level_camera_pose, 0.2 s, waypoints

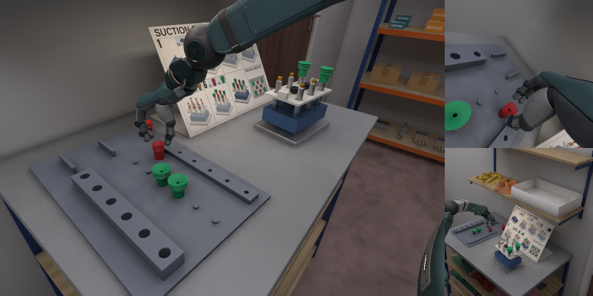R -134 300 505, 0 100 0, -91 0 41, 35, tips 15 21 124, 23 71 126, 6 72 125. Base. Camera 365, 3 54 84, 100 -5 0
R467575376500600500409500541035t500500500i500500500m500500500 B500500500

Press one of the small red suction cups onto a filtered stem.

R467580376500600500409500542022t500506500i500489499m500492500 B500500501
